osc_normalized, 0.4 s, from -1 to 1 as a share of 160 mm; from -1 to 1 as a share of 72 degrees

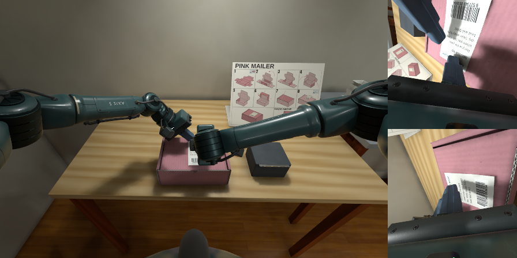R 519 -33 120, 70 0 -71, -71 -3 -70, 0. L 562 -2 100, 0 -68 -73, 1 73 -68, 0. Base. Head 0 40. Camera 113 0 532, 77 0 -64, 0 -100 0

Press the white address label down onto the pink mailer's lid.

[0.115, -0.006, -0.129, 0.000, 0.000, 0.000, 1.00, 0.000, 0.000, 0.000, 0.000, 0.000, 0.000, 1.00, 0.000, 0.000, 0.000, 0.000, 0.000]
